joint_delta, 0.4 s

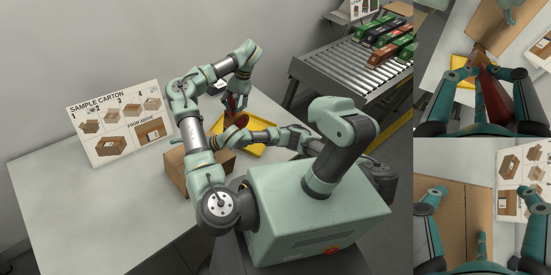R joints 61 3 -80 104 57 -72 115, 445 231 172, 32 69 -65, 92 -8 38, 135, tips 0 -76 147, 65 38 147, -65 38 147. L joints 99 9 -82 78 -134 136 110, 520 22 329, -3 9 -100, -2 100 9, 16, tips 0 17 144, 9 -8 145, -13 -15 145. Torso joints 401. Base. Camera -216 334 1015, 64 -19 -74, -21 -98 6

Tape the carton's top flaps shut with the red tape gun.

R493502498494498504501507t500499500i500500500m483494495 L459618593672499473578485t498482490i493505496m520531479 B500500500
